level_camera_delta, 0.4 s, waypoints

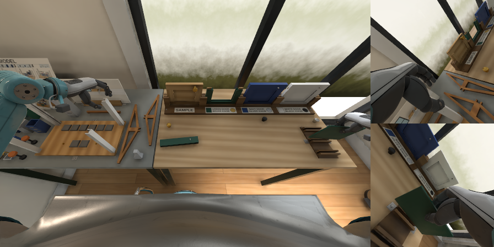R 738 501 302, 26 97 0, 0 0 100, 1, tips 15 39 125, 23 56 125, 6 54 126. L -340 370 367, 8 98 19, -37 21 -90, 48, tips 15 -15 124, 24 -79 125, 6 -78 125. Base. Head 0 56. Camera 632, 0 83 56, 100 0 0

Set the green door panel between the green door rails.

R500481500500500500499t501515495i499494498m500492496 L500500500500500500499t500500500i500499500m500500500 B500500500
